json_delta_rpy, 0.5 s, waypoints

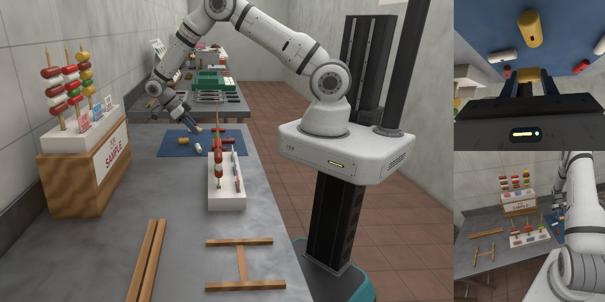R 238 -438 65, -50 40 -77, -62 -78 0, 41. Base. Camera 908 454 451, -63 -67 -39, -73 68 1

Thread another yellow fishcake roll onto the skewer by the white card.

{"arm": {"position": {"x": 56.2, "y": 60.2, "z": 80.9}, "rotation": {"roll": 0.3, "pitch": 0.0, "yaw": -0.6}, "grip": 0.30}, "base": {"forward": -0.1, "left": 0.0, "turn_left": 0.0}}
